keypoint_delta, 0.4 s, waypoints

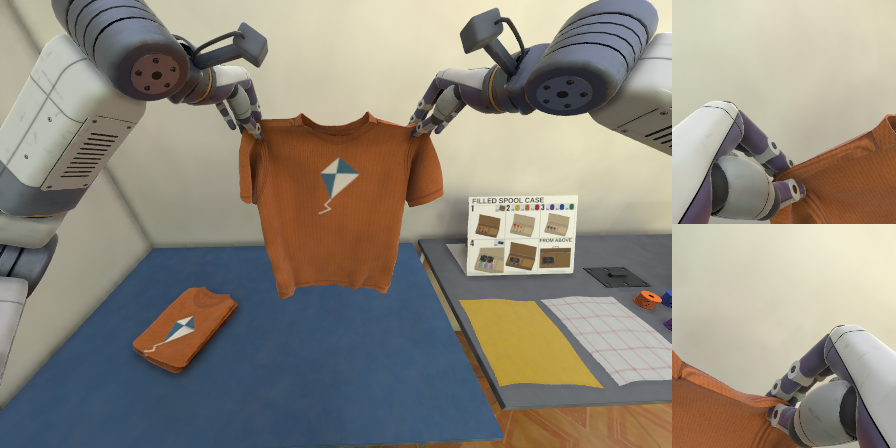R 145 97 449, -40 79 46, 1 -50 87, 0, tips 14 41 124, 22 51 126, 6 51 126, -13 47 122, -28 49 109. L -143 99 450, 14 86 49, 0 50 -87, 0, tips 17 -39 126, 20 -51 126, 8 -51 127, -13 -47 122, -28 -49 109. Base. Head 0 34. Camera 699, 0 57 82, 100 0 0

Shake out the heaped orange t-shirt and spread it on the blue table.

R500451514t506533483i498479490m499489494r500500500l500500500 L500451514t503464482i499521491m496512493r500500500l500500500 B500500500 E500501
